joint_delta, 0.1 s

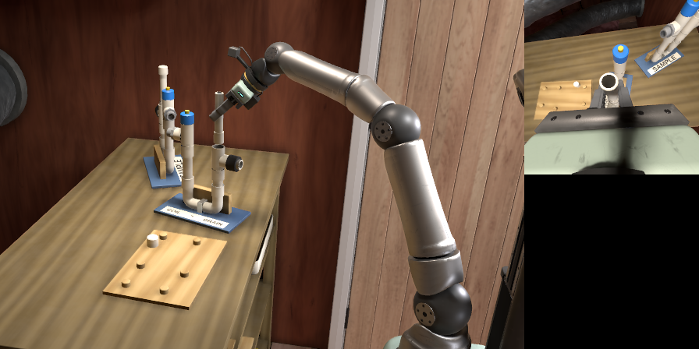R joints 47 23 9 60 25 61 -42, 601 -363 303, 70 -3 -71, -5 -100 0, 20. Torso joints 350. Base. Camera 296 1071 783, 11 -91 -40, -99 -14 4

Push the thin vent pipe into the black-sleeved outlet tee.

R501499500505501496498480
